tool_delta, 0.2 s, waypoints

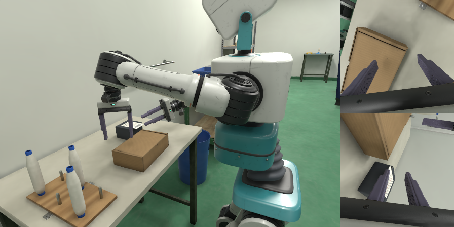R -161 399 1041, -90 29 -32, -26 -96 -14, 39. L -247 377 803, 1 100 0, -99 1 -11, 102. Base. Camera 515, -1 33 94, 100 4 0

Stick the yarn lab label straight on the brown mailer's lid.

R493482487489492511500 L500499500499500500500 B500500500
